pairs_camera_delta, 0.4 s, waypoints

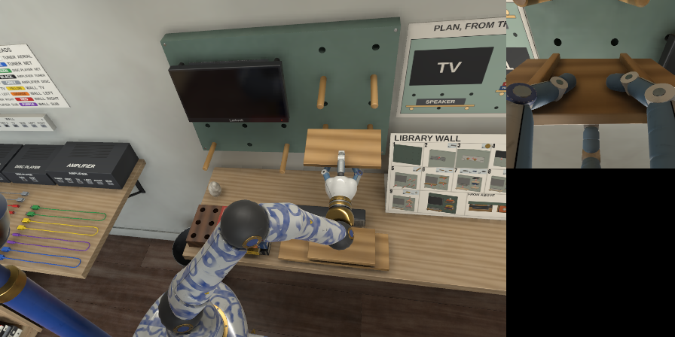R 263 -35 1076, 16 -83 54, -94 -30 -18, 28, tips 0 -27 148, 24 15 147, -9 6 140. Base. Camera 1186, -18 -66 -73

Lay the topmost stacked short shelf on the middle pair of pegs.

position x=+20 y=+1 z=+45 rotation rx=+2.5 ry=+0.7 rz=-0.4 grip=-15 thumb thumb_x=+0 thumb_y=+5 thumb_z=-2 index index_x=-10 index_y=+7 index_z=-2 middle middle_x=+12 middle_y=-8 middle_z=-9
